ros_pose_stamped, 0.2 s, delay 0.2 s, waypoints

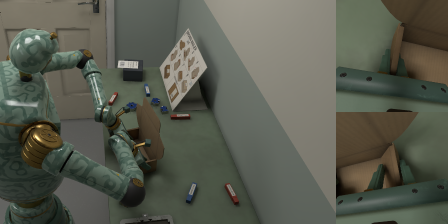R 474 -103 45, 58 6 -81, -1 -100 -9, 36. L 473 100 20, 58 -1 -82, -1 -100 0, 9. Base. Camera 4 -1158 1245, 36 70 -62, 91 -41 8
right_pose: {position: {x: 0.4741, y: -0.1034, z: 0.0449}, orientation: {x: -0.952, y: 0.020, z: -0.304, w: 0.039}}
right_gripper: {position: 0.0355}
left_pose: {position: {x: 0.4732, y: 0.1002, z: 0.0197}, orientation: {x: 0.953, y: -0.005, z: 0.303, w: 0.004}}
left_gripper: {position: 0.0095}
base: {forward: 0.0000, left: 0.0000, turn_left: 0.000}

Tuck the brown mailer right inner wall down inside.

right_pose: {position: {x: 0.4761, y: -0.1086, z: 0.0269}, orientation: {x: -0.948, y: 0.007, z: -0.318, w: -0.007}}
right_gripper: {position: 0.0323}
left_pose: {position: {x: 0.4758, y: 0.1019, z: 0.0080}, orientation: {x: 0.947, y: -0.008, z: 0.321, w: -0.002}}
left_gripper: {position: 0.0084}
base: {forward: 0.0000, left: -0.0001, turn_left: -0.001}
